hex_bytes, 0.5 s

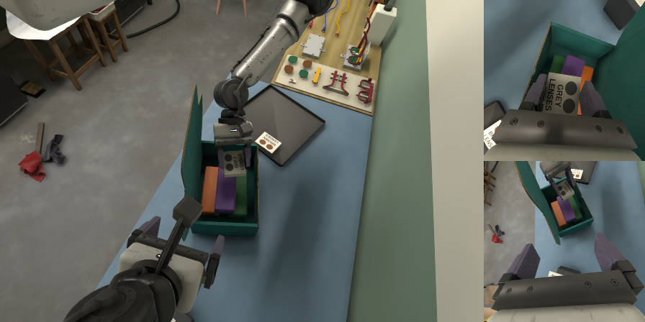R -56 406 105, 19 70 69, 96 0 -27, 94. L 26 579 356, 10 71 -70, -99 0 -14, 57. Base. Camera 723, 7 85 53, 100 -8 0

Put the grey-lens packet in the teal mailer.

8008008008008008000009BE936A996C080694D6B1800800800
